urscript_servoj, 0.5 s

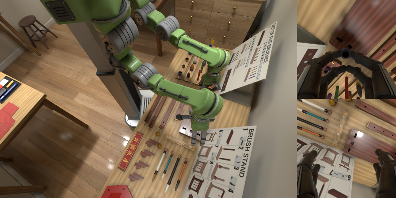R joints 39 -25 93 48 115 154 -14, 383 -446 178, 0 0 -100, 0 100 0, 126, tips 18 -74 147, 18 74 147, -18 74 147, -18 -74 147. L joints -43 24 50 21 38 -114 94, 480 -178 80, 0 -1 -100, -97 -22 0, 16, tips 19 14 147, 18 -18 147, -18 -7 143, -18 6 143. Torso joints 725. Base. Camera 279 -664 866, -16 47 -87, 99 7 -15
servoj([0.6868, -0.4404, 1.6170, 0.8297, 2.0089, 2.6808, -0.2482]) # right
rq_move(0) # right
set_thumb([0.018, -0.074, 0.147]) # right
set_index([0.018, 0.074, 0.147]) # right
set_middle([-0.018, 0.074, 0.147]) # right
set_ring([-0.018, -0.074, 0.147]) # right
servoj([-0.7511, 0.4103, 0.8640, 0.3617, 0.6663, -1.9980, 1.6386]) # left
rq_move(223) # left
set_thumb([0.019, 0.014, 0.147]) # left
set_index([0.018, -0.018, 0.147]) # left
set_middle([-0.018, -0.007, 0.143]) # left
set_ring([-0.018, 0.006, 0.143]) # left
set_torso([0.725])
set_base([0.000, 0.000, 0.0000])

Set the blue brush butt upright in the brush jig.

servoj([0.6873, -0.4403, 1.6165, 0.8304, 2.0092, 2.6800, -0.2483]) # right
servoj([-0.6420, 0.3885, 0.8450, 0.4648, 0.7191, -2.0983, 0.8865]) # left
rq_move(253) # left
set_thumb([0.019, 0.004, 0.143]) # left
set_index([0.018, -0.002, 0.141]) # left
set_middle([-0.018, -0.002, 0.141]) # left
set_ring([-0.018, 0.001, 0.141]) # left
set_base([0.000, 0.000, 0.0002])
